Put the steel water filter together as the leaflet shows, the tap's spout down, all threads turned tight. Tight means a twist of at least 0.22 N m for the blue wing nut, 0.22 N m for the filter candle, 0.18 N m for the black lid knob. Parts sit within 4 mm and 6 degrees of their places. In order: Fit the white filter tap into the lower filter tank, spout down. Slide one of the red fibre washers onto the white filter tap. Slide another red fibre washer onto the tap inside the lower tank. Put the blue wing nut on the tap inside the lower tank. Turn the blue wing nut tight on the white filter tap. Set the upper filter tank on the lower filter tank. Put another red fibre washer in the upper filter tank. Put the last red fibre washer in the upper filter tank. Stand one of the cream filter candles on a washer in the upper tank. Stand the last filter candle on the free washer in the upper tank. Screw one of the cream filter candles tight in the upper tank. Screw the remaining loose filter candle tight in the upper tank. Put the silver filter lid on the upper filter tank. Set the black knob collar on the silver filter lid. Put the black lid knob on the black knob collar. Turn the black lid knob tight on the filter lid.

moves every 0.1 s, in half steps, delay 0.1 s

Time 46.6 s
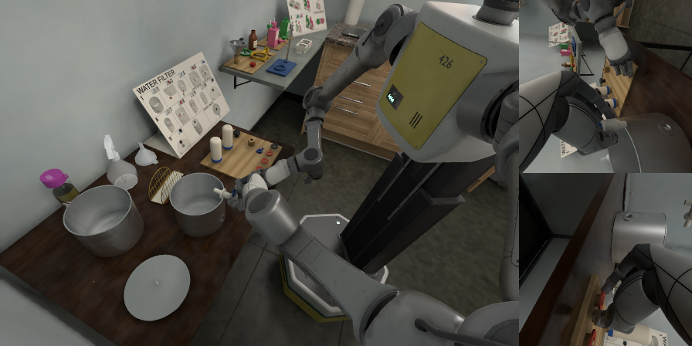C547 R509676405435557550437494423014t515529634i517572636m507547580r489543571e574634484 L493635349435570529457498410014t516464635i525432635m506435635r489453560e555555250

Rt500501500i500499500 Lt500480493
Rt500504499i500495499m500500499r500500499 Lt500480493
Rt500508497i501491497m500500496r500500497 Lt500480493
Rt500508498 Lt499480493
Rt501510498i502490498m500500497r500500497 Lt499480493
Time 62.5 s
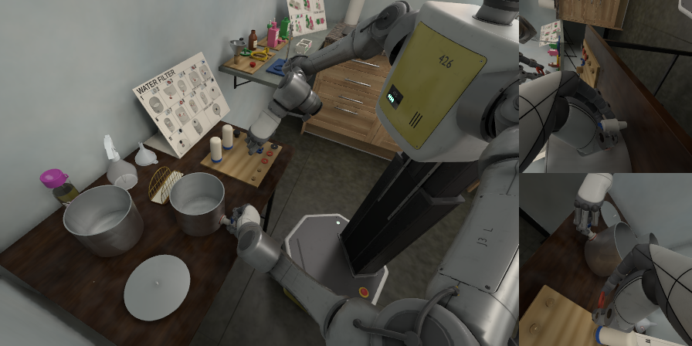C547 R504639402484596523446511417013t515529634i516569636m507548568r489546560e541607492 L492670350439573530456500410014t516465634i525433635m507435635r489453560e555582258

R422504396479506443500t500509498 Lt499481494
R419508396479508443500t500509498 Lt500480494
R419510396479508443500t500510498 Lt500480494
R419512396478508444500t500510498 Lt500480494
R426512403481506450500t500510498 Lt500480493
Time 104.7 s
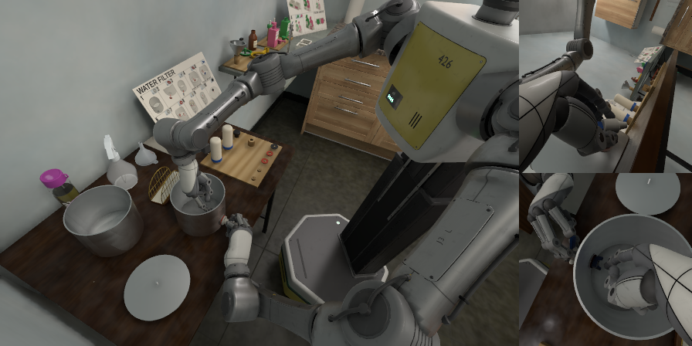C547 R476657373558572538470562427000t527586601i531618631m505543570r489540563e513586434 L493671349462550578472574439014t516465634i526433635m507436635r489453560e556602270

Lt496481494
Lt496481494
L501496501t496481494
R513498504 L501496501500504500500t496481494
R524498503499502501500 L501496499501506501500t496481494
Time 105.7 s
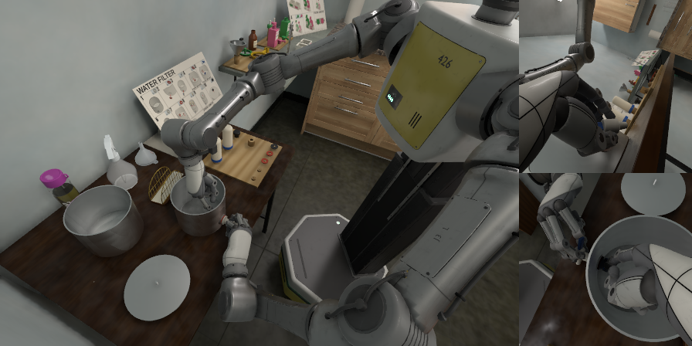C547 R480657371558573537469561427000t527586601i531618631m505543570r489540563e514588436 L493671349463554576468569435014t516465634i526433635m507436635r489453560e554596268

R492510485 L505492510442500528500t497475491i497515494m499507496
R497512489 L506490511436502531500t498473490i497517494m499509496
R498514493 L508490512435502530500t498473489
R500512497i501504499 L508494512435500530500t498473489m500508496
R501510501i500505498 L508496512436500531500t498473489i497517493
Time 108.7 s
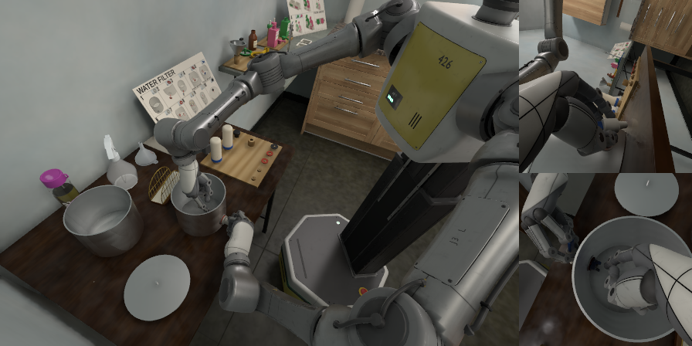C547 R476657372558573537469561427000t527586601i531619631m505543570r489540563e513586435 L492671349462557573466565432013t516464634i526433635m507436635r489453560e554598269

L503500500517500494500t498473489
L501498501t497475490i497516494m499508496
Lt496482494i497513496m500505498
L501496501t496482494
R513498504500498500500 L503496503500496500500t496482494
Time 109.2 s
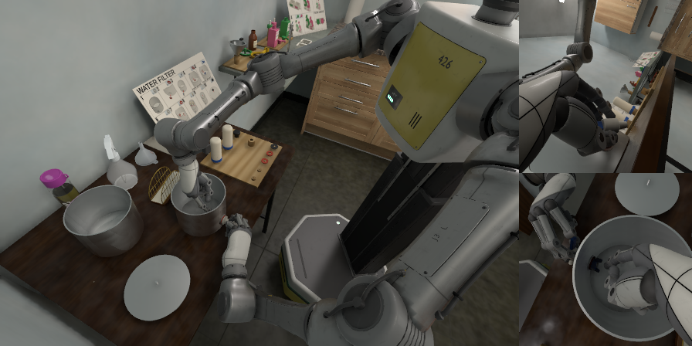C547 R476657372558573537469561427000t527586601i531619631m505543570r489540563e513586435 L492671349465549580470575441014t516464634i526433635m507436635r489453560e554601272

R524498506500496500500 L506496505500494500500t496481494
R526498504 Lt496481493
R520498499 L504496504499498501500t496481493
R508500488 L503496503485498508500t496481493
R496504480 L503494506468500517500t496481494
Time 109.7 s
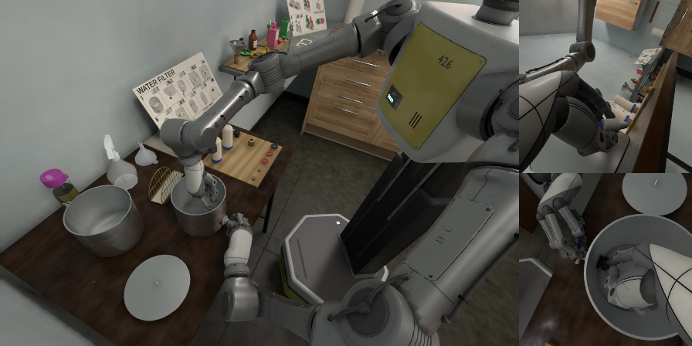C547 R480657372557573538471561427000t527586601i531619631m505543570r489540563e513588438 L493671349462552576471571437014t516465634i526433635m507436635r489453560e556600269

R492506479 L505492507452500523500t497478492i498514495m499506497
R494510486 L506490511440500527500t497475491i498516494m499507497
R497512492 L508490512435500530500t498473489i497517493m499508496
R498514496 L508492512435502530500t498473489
R500512497i500505498 L508494512435502530500t498472489
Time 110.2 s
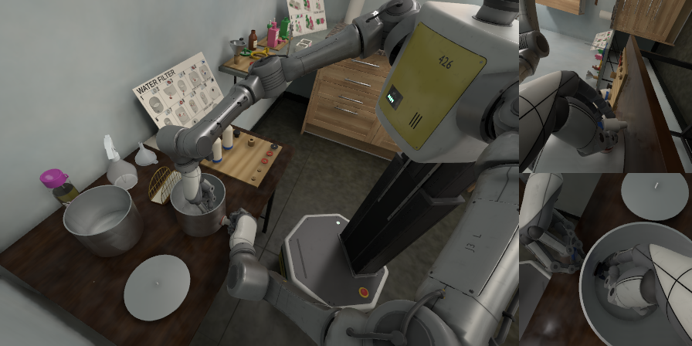C547 R478660368557573538471561427000t527586601i531614633m505543570r489540563e514587430 L493671350446572543459522412013t516465634i525433635m506437635r489453560e556585258

R500510500 L508496512435500530500t498473489
R501508501i500507497 L508498512436500528500t498473489
R503508503i499508497 L508500512435500527500t498473489m500508496e437458543
R504506504i499509497 L508500512433500529500t498473489e426460560
R504506504i499509496 L508502512433500529500t498473489
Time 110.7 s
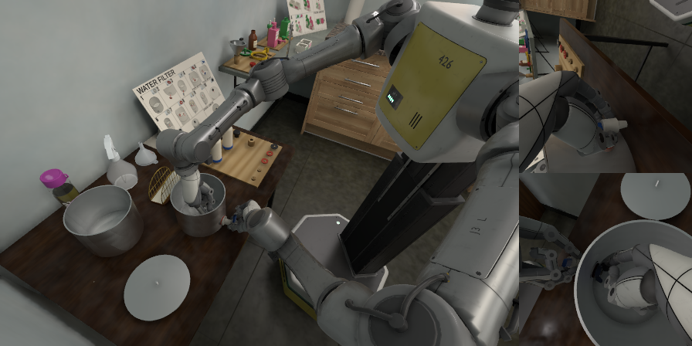C547 R478662367557573538471561426000t527586601i531614632m505543570r489540563e515588428 L493670351427568501461459417013t516464634i525433635m507437635r489453560e544574265

R504508504i500510496 L508504512435500530500t498473489i498517494
R506508503i500510496 L506506511435500530500t498473489
L505506510440498527500t498473489
Ri500505498 L505506507447498522500t497473489
R499498504 L503504506465498514500t497473490
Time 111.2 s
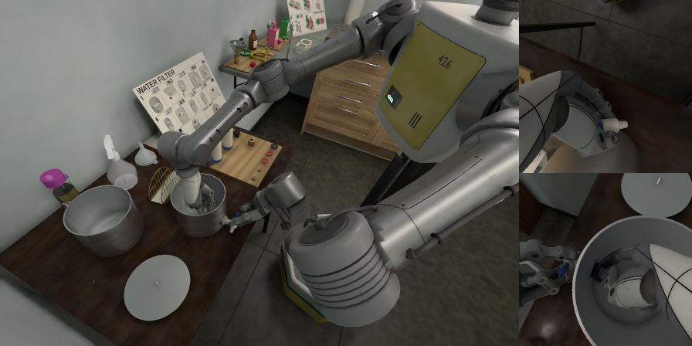C547 R478664367557573538471561426000t527586601i531625628m505543570r489540563e515589428 L494671351414543473476418448013t516464634i526433635m507436635r489453560e528574289

R492496506 Lt497473490
R487492505i500494503 L501496499514500494500t497473490
R486490503i500492504 L501494496537500483500t497473490
R493486502 L498492493558500475500t497473490
R499482501 L497492492569500468500t497473489
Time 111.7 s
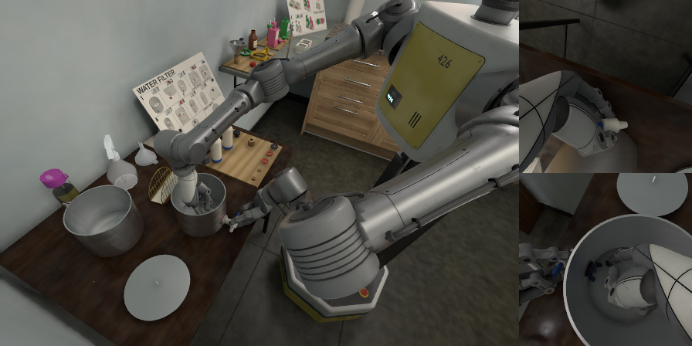C547 R475662368557573538471561427000t527586601i531620631m505543570r489540563e515587425 L494671352417551478471427438013t516464634i526433635m507436635r489453560e532573281

R503482503 L497490489576500467500t497473489
R506482505 L495492487576502467500t497473489
R508484510 L494496486578502465500t497473489
R506486514 L495498487578502465500t497473490
R506488514 L495498487576500467500t497473489
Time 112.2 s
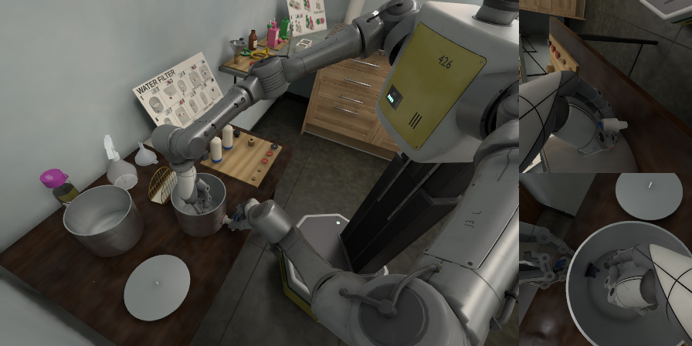C547 R475659369557573538470561427000t527586601i531619631m505543570r489540563e514586430 L493670351435574518458485411013t516464634i526433635m507436635r489453560e552578259

R506488514 L495500487576500467500t497473489
R509490514 L495502487579500467500t497473489
R509492514 L495504487578500468500t497473489
R508494512 L497506489569498471500t497473489
L498506493558498475500t497473489
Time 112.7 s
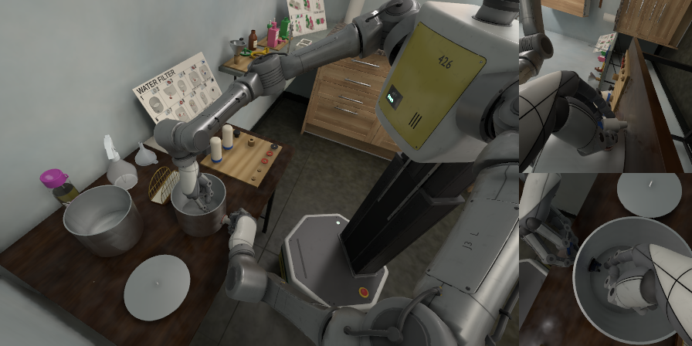C547 R476657372557573538470561427000t527586601i531619631m505543570r489540563e513587435 L493671349459559569466560428013t516464634i526433635m507436635r489453560e556595265

L500502497539500484500t497473489
L501500499517500494500t497473489
Lt497475490i497517494m500508496
Lt496482494i498513496m500505498
Lt496482494
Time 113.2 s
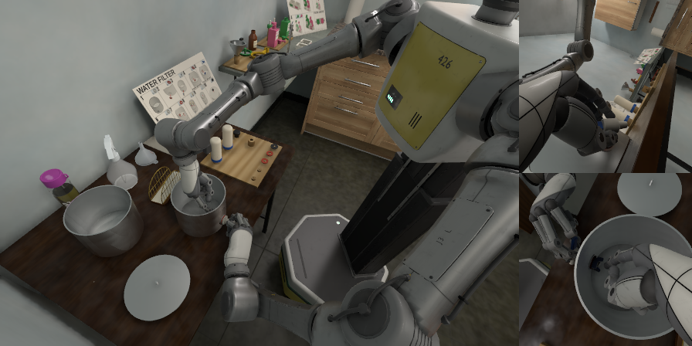C547 R477657372557573538471561427000t527586601i531619631m505543570r489540563e513587435 L493671349463549579471574440013t516464634i526433635m507436635r489453560e556602271

R510498501500498500500 L503498503501496501500t496482493m500504498
R518498501500494500500 L503498506500494503500t496481493
R521500500 L504498504500496503500t496481493i497513495
R518500498 L503496503t496481494
R508502491 L504496504486500506500t496481494
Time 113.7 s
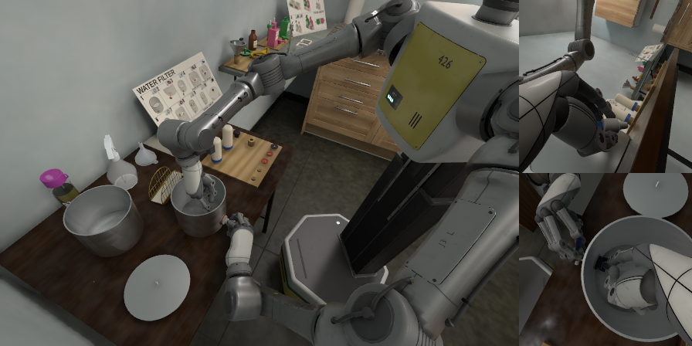C547 R480657372556573540473561426000t527586601i531619631m505543570r489540563e514588437 L493671349460549578472574439014t516465634i526433635m507436635r489453560e557602270

R496504483 L503492506467500516500t496481494
R492506482 L505490507450500522500t497478492i498514495m499506497e494436456
R495510485 L505490510440500524500t497475491i498515494m499507497
R498512490i501503499 L508492512435500527500t498472489i498517494m499508497
R500514494 L508492512433500529500t498472489
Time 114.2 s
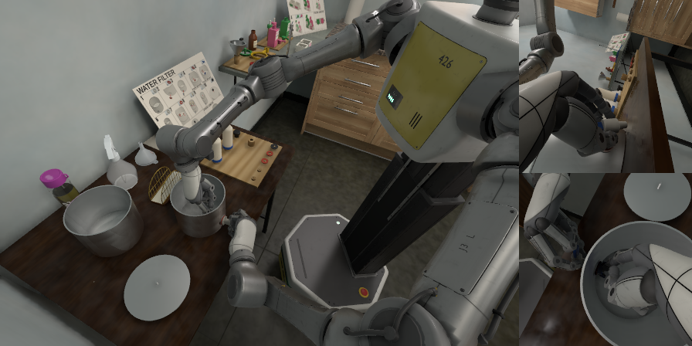C547 R478659368556572540473562426000t527586601i530614633m505543570r489540563e515587429 L493671350450567555463541417013t516465634i526434635m507437634r489453560e558588259

R501512499 L508494512433500529500t498472489
R503510500i500505498 L506496514435500527500t498472489m500507496
R501506501i500506497 L506498514435500527500t498472489
R503506503i500507497 L506500514435502527500t498472489
R504506504i500510496 L505500513433500526500t498473489
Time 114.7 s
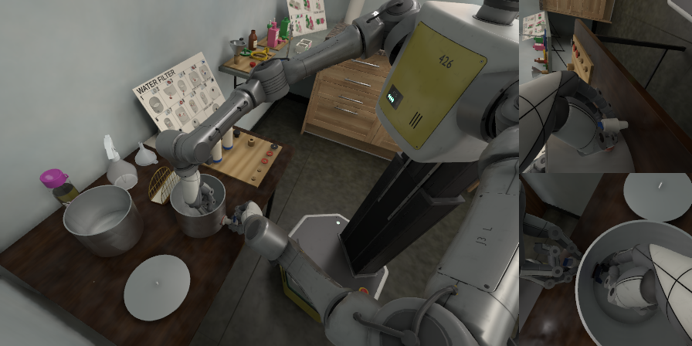C547 R478662367556573539473561426000t527586601i531612633m505543570r489540563e515588427 L494670351430571508461471412013t516464634i527434635m507437635r489453560e549578262

R504508504i500513496 L506502511433500526500t498473489
R504508504i500513495 L506504511432500527500t498473489i496517493
R504508504i500513495 L506506511433500529500t498473489
Ri499513495 L506504511439500525500t498473489
Ri499514495 L505504510449498521500t498473490
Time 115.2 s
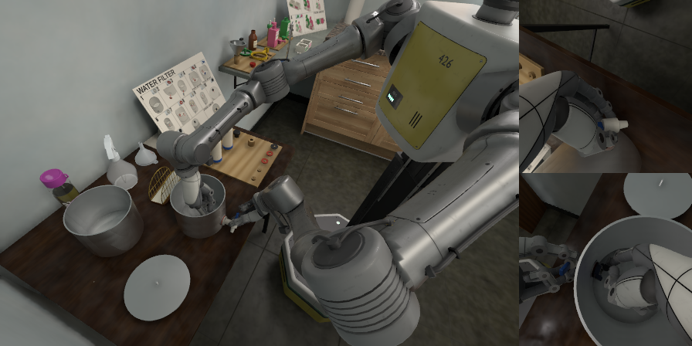C547 R478663367556573539473561425000t527586601i532614632m505543570r489540563e516589427 L494671352416549476473424441013t516464634i526433635m507436635r489453560e531575285

R500502503i499515494 L503502508465498514500t498473490
R493500505 Lt498474490m499509496
R487492505i500496502 L501498499514500494500t498474490
R487488505i500492504 L501494496537500483500t498474490
R492484503i501491504 L500492492558500475500t498474490
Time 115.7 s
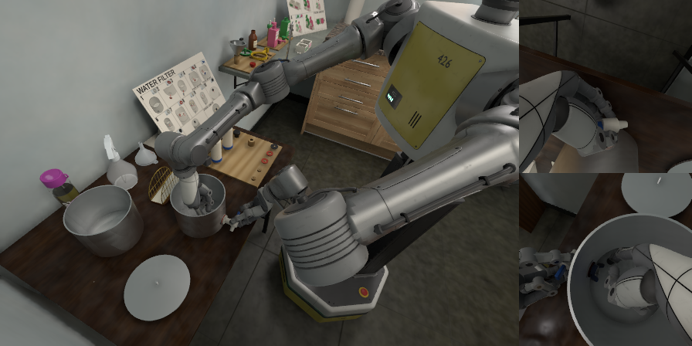C547 R476663368556573539473561426000t527586601i531626628m505543570r489540563e515587424 L494671352414541470477416450013t516464634i526433635m507436635r489453560e530575286

R499484501 L497490492571500470500t498474490
R503482503 L495490487576502470500t498474490
R506482505 L495492487578502468500t498474490
R508484510e492492509 L495496487578502468500t498474490
R508486512 L495498487578500468500t498474490
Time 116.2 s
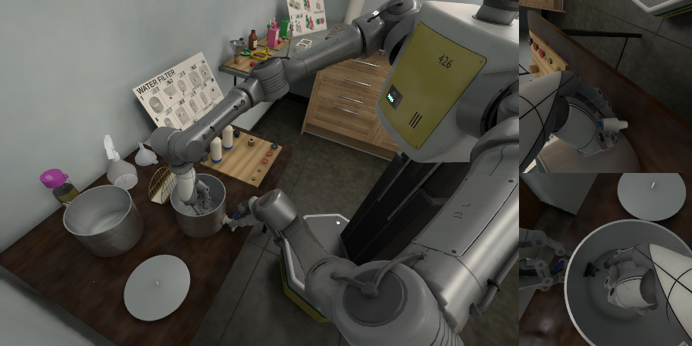C547 R475659368556573540473561426000t527586601i531619631m505543570r489540563e514586427 L494670351432573511460477411013t516464634i526433635m506436635r489453560e549578261

R506486514 L495498485579500469500t498474490
R506488514 L495500485579500469500t498474490
R508490515 L495504487579500469500t498474490
R508492515 L495504490578500468500t498474490
R508496512 L495506490571500473500t498474490e491572557
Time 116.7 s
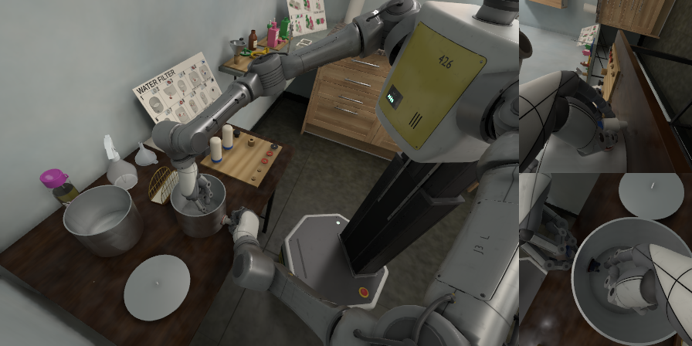C547 R476657371556573540472561426000t527586601i531619631m505543570r489540563e513586433 L493671350451566557463543418013t516464634i526433635m506436635r489453560e558593262

L497506492560500476500t498474490
L498502496538498486500t498474490
L501500499517498494500t498474490
Lt498475490m500507496
Lt497482494i497514495m500504498
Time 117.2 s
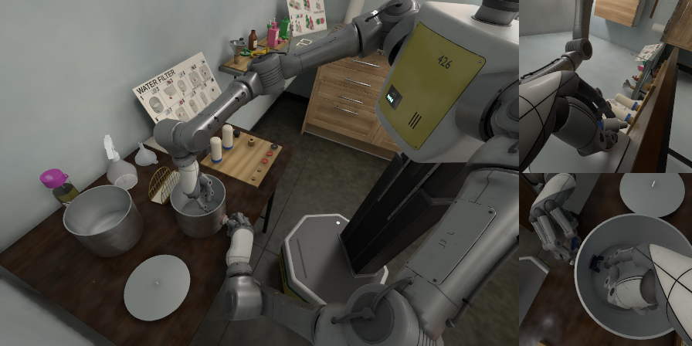C547 R476657372556573540473561426000t527586601i531619631m505543570r489540563e513586434 L493671349460548578472575440013t516464634i526433635m507436635r489453560e557602270

Lt497482494
R508498500500498500500 Lt497482494m500504498
R517498494500494500500 Lt497482494
R520498493 Lt497481494
R518498495 L503496503499500501500t497481494
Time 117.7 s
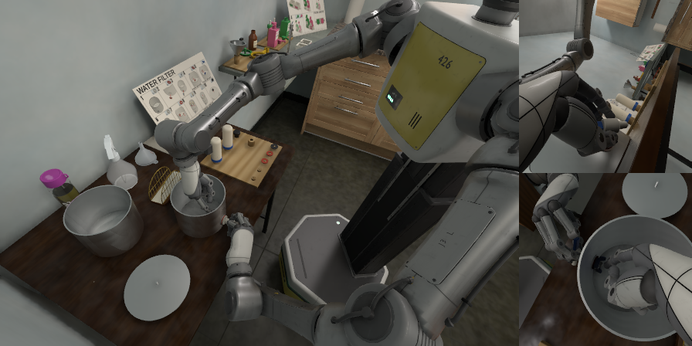C547 R478657371555573541475561425000t527586601i531619631m505543570r489540563e513586434 L493671349460548578472575439013t516464634i526433635m507436635r489453560e557602270

R510500498 L503496506489500506500t497481493
L503496508475498512500t497481493
L505492507461498519500t497480493m500505498
R503498500 L505492507454500521500t498477492i497516494m500506497
L506492508451500521500t498474490i497517493m500508496
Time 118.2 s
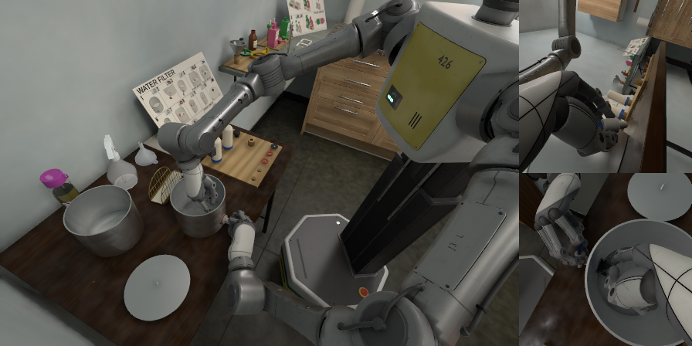C547 R480657370555573541475562425000t527586601i531618631m505543570r489540563e513587434 L493671350453561564465554423013t516464634i526433635m507436634r489453560e558594262

R500500500 L505492510449500521500t498473489i497518493
L505492510449500521500t498473489
R501498501i499503499 L506492508450500519500t498473489m499507497
L506494508454500518500t498473489
R503498503i499504499 L506494508460500515500t498473489
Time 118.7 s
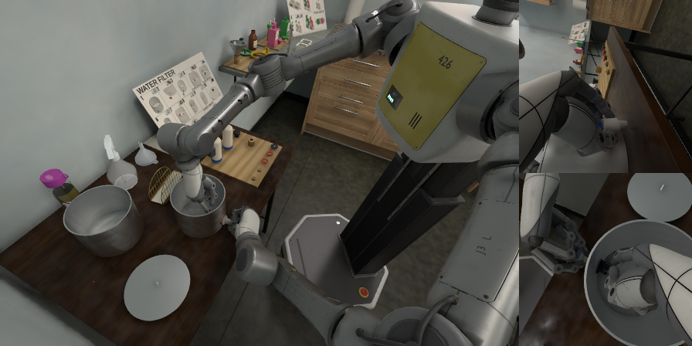C547 R479657370555573541475561425000t527586601i531616632m505543570r489540563e513587433 L493671351441573536460513409013t516464634i525433635m507437634r489453560e557584258

L503496506475500510500t498473490
Ri500504499 L503496503t498473489
Lt498473489
Ri500504498 Lt498473489
Ri500505498 Lt498473489
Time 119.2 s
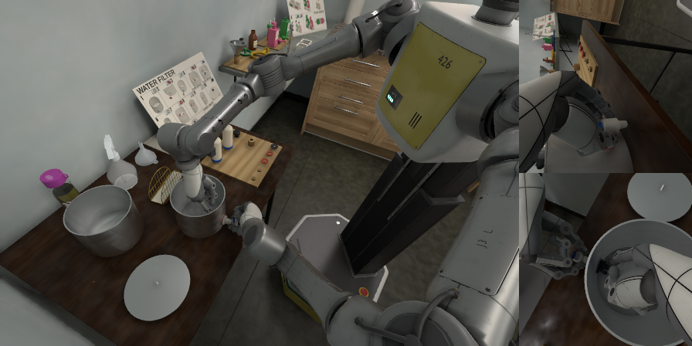C547 R479657370555573541475561425000t527586601i531618632m505543570r489540563e513587433 L493670351437574525460497408013t516464634i525433635m507437634r489453560e555582258

R501500501 Lt498473489
R501500499500498500500 Lt498473489
R501500496i499504498 Lt498473489
R501500496i499505498 Lt498473489
R501500496i499505498 Lt498473489
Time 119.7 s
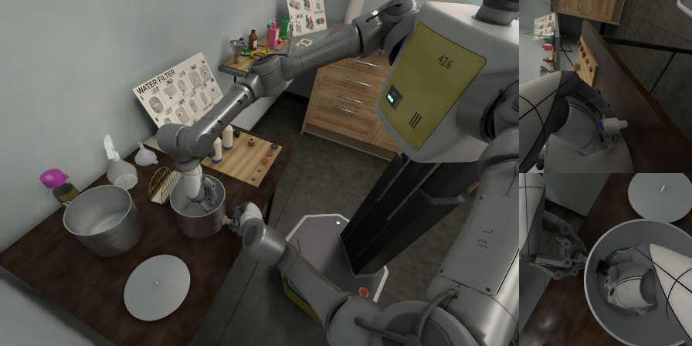C547 R479657369555573541476561425000t527586601i531617632m505543570r489540563e514587432 L493670351437574525460497408013t516464634i525433635m507437634r489453560e555582258

R500500497 Lt498473489
R500502497i500506497 Lt498473489
R501502496501500501500 Lt498473489
R501502496 Lt498473489
R500502497i500508497 Lt498473489
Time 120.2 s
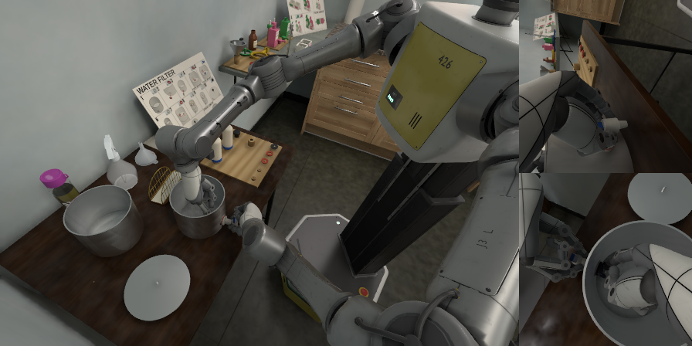C547 R479658368555573542476562425000t527586601i531616632m505543570r489540563e514586429 L493670351437574525460497408013t516464634i525433635m507437634r489453560e555582258

R501504499 Lt498473489
R501504499 Lt498473489
R503504497i499510496 Lt498473489
R503506497 Lt498473489
R503506497i498511495 Lt498473489
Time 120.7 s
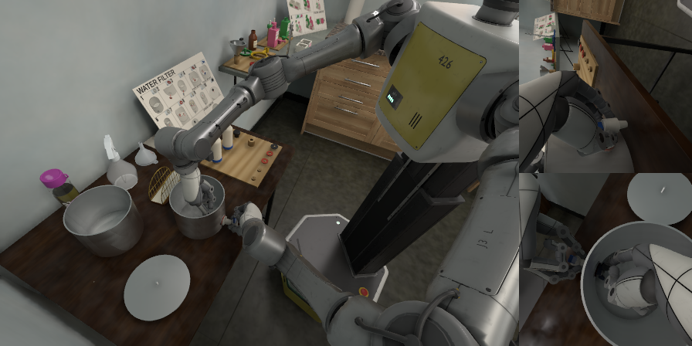C547 R478658367555573542476561425000t527586601i531614632m505543570r489540563e514586428 L493670351437574525460497408013t516464634i525433635m507437634r489453560e555582258

R501506499 Lt498473489
R503508500 Lt498473489
R503508500i498513496 Lt498473489
R501508501i498514496 Lt498473489
R501508501i498515495 Lt498473489
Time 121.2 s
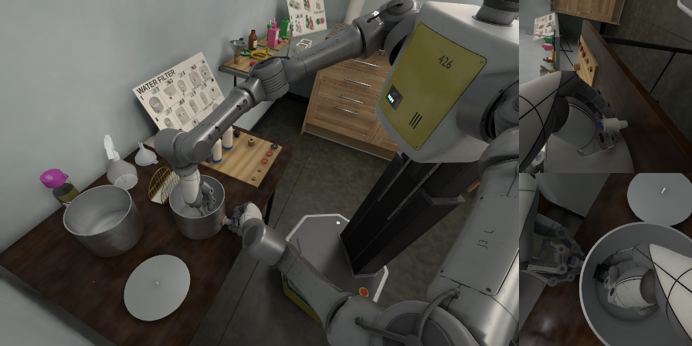C547 R478660366555573541476561424000t527586601i531613632m505543570r489540563e515587426 L493671351437574525460497408013t516464634i525433635m507437634r489453560e555582258

R504510501i498516494 Lt498473489
R506510500i498518493 Lt498473489
R506510500 Lt498473489
R506512500i498520492 Lt497473489
Lt497473489
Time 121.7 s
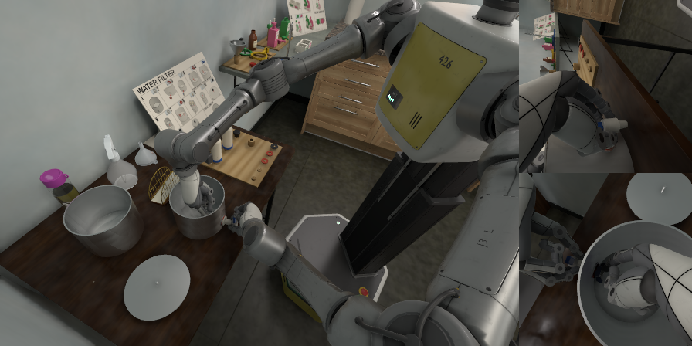C547 R478660366555573541476561424000t527586601i531612633m505543570r489540563e515587426 L493671351437574525460497408013t516464634i525433635m507437634r489453560e555582258

R506514503i498522491 Lt497473489
R506514503i498523490 Lt497473489
R503498500500500500500i498524490 L501498501500500500500t497473489
R504496498503500500500i498525489 Lt497472489
Ri499525488 Lt497472489
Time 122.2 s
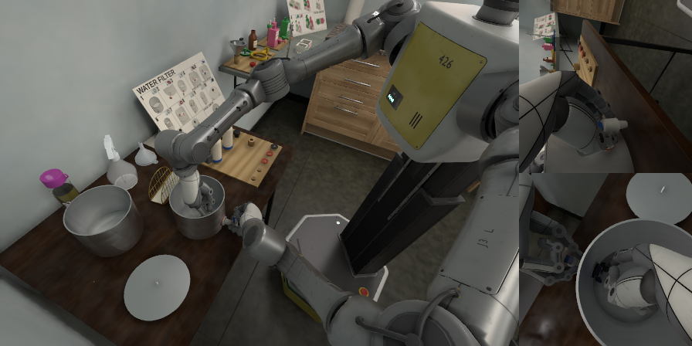C547 R477660367555574540476559423000t527586601i530617632m505543570r489540563e515587426 L493671350437574525460497408013t516465634i525433635m506438634r489453560e555582258

L504498504t497472489
Lt497472489
Ri499520489 Lt497472489
R504502496i499519489 Lt497472489
R501498493504496501500 Lt497472489m500505497
R500494492504490501500 Lt497472489
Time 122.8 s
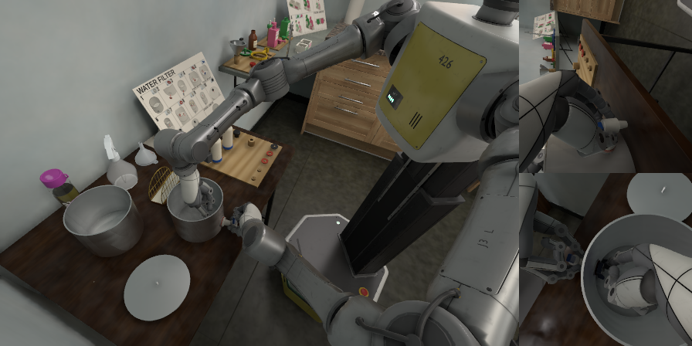C547 R478660367555573541477561424000t527586601i530619631m505543570r489540563e515586425 L493671350437574524461497408012t516465634i525433635m506438634r489453560e555582258

R497490492504488501500i500520489 Lt497472489
R495488493503488503500 Lt497472489
Ri502516491 Lt497473489
R501494501501498501500i502491505 Lt497473489
Ri501485509 Lt496473489
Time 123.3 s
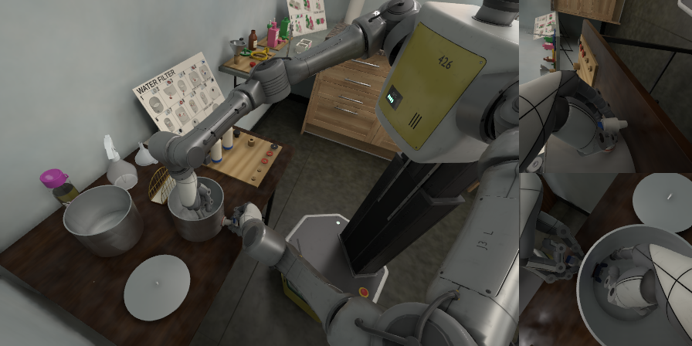C547 R476658365550572548483563424000t527586601i530638621m505543570r489540563e515584419 L493671350437574525460497408012t516464634i525433635m507437634r489453560e555582258

Ri500484508 Lt496473489
Ri500489505 L501498501t496474490
Ri500494502 Lt496474490
R506498505 Lt496474490
R509498508497500500500 Lt496474490
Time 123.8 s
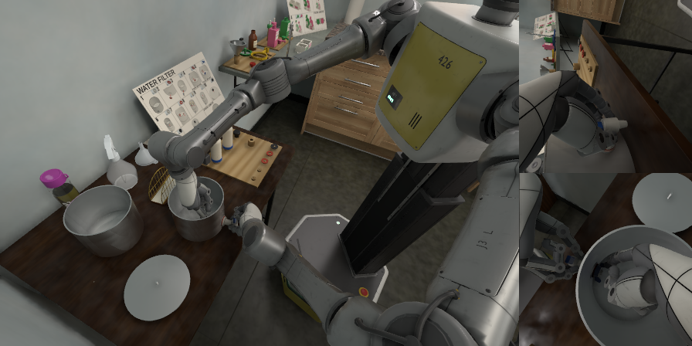C547 R476658365550572548483563424000t527586601i531619631m505543570r489540563e515584419 L493671351437574525460497408012t516464634i525433635m507437634r489453560e555582258

R510498509 Lt496474490
R509500505 Lt496474490
R508502500499500499500 Lt496474490m500506498
R506504497 Lt496474490
R504502498 Lt496474490
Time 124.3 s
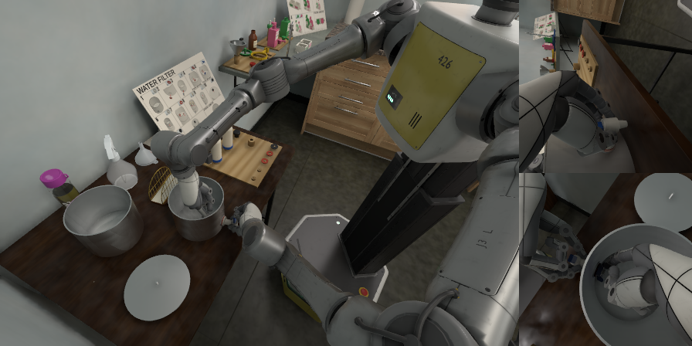C547 R477659365551572547483562423000t527586601i531618631m505543570r489540563e515585421 L493671351437574525460497408012t516464634i525433635m507437635r489453560e555582258

R503500500 Lt496474490m500506497
R501502501i500501500 Lt496474490
R503504500 Lt496473489
R504504501i499503499 Lt496473489
R504506501 Lt496473489
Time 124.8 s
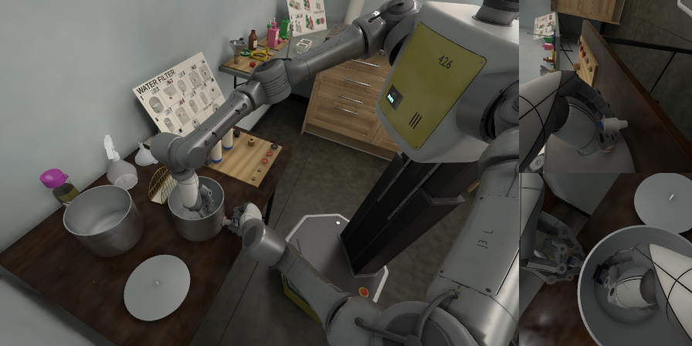C547 R477660365550573546483561423000t527586601i532615632m505543570r489540563e516585419 L493671351437574525460497408012t516464634i525433635m507437635r489453560e555582258

Ri499506498 Lt496473489
R504508504 Lt496473489
R506510505 Lt496473489
R507510504i498509497 Lt496473489
R504498504503500500500 Lt496473489
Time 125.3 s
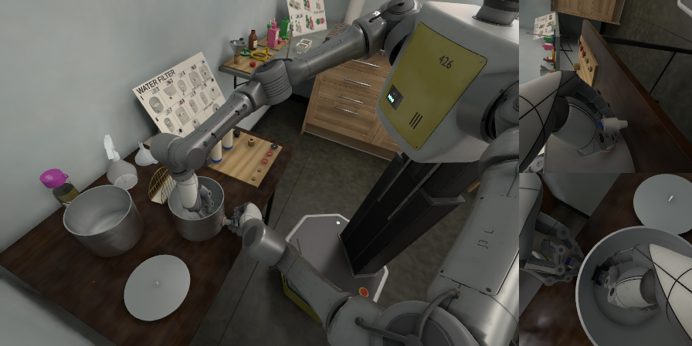C547 R476660364550573546483560422000t527586601i532613633m505543570r489540563e516585418 L493671351437574525460497408012t516464634i525433635m507437635r489453560e555582258

Ri497511496 Lt496473489
Ri498512496 L501498501t496473489
R506500503i498511496 Lt496474489
Ri498512495 Lt496474489
Ri498511495 Lt496474489
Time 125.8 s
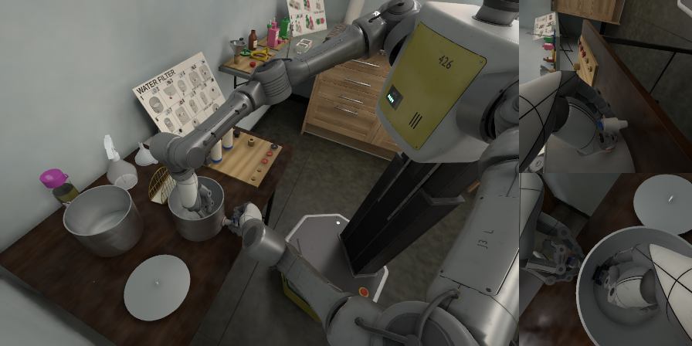C547 R477659365550573546483561422000t527586601i531616632m505543570r489540563e516585419 L493671351437574525460497408012t516464634i525433635m507437634r489453560e555582258

R504498504i498511495 Lt497486496i499509497m500503499
R503492503i498512495 Lt500499500i500500501m500500501
R502484504 Lt500501500i500499500m500499500
R500470503i501496502
R500456506i502492504 Lt500500499i500499499m500499499
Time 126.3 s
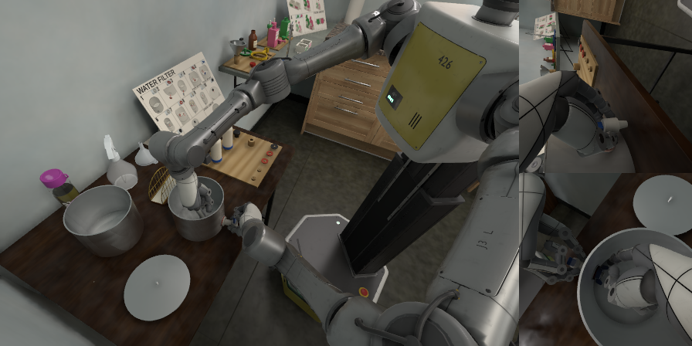C547 R476656364550573547483561423000t527586601i530625629m505543570r489540563e515584420 L493671350437574525460497408016t516466634i525431635m507436635r489453560e555582258

R502444504i502492503 Lt500501500m500498500
R503438503 Lt499504500i500495500m500494500
R503438503 Lt498509500i500491500m500489500r500502505
R504444501 Lt498511500i500488501m500487501r500503507
R504450501 Lt498510500i500490501m500489501r500503507
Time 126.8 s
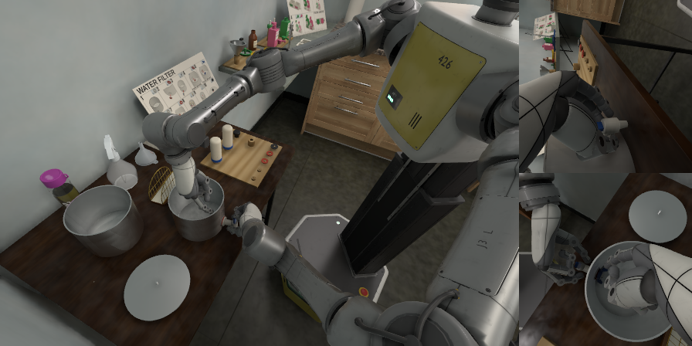C547 R476642365550573547483561423000t527586601i531619631m505543570r489540563e511579426 L493671350437574525460497408034t515474634i525422635m507425635r489455565e555582258

R504454501501500499500 L504494501i500495500r500501506
R503452503 L511488497i500499500
R504454504500502500500e490474505 L520478493i500501500r500500503
R506456508500504503500 L527470492
R515470522499514507500 L528464493i500501500
